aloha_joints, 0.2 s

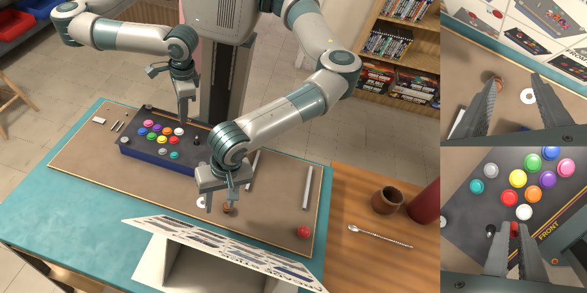R joints 87 11 -82 103 -91 99 -35, 524 44 161, -1 -1 -100, -80 -59 1, 12. L joints 92 30 -98 69 -86 84 -106, 747 246 111, 0 0 -100, 59 -81 0, 52. Torso joints 709. Base. Camera 1128 320 825, -62 -15 -77, -32 94 8
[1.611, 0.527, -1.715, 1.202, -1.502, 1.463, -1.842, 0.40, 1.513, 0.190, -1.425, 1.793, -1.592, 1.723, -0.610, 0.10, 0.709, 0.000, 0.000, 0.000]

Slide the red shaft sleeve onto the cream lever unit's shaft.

[1.611, 0.526, -1.714, 1.202, -1.502, 1.463, -1.841, 0.40, 1.528, 0.083, -1.426, 1.672, -1.604, 1.716, -0.624, 0.00, 0.709, 0.000, 0.000, 0.000]
